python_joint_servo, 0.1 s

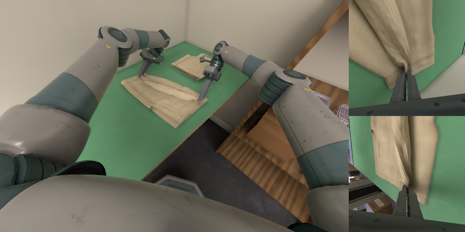R joints 81 5 -88 44 -62 107 -19, 618 -12 27, -64 20 -75, 64 -40 -65, 4. L joints 93 16 -125 38 -88 100 -110, 742 410 27, -29 57 -77, -69 44 58, 5. Torso joints 586. Base. Head 14 54. Camera 128 19 520, 56 14 -82, 25 -97 0
right.servo_j([1.422, 0.094, -1.533, 0.765, -1.075, 1.874, -0.329])
right.gripper.move(0.004)
left.servo_j([1.617, 0.271, -2.188, 0.657, -1.533, 1.739, -1.914])
left.gripper.move(0.005)
torso.move(0.586)
base.move(0.000, 0.000, 0.000)
head.move(0.250, 0.951)

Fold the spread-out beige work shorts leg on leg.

right.servo_j([1.445, 0.133, -1.523, 0.891, -1.068, 1.842, -0.242])
right.gripper.move(0.000)
left.servo_j([1.652, 0.317, -2.182, 0.753, -1.532, 1.728, -1.865])
left.gripper.move(0.003)
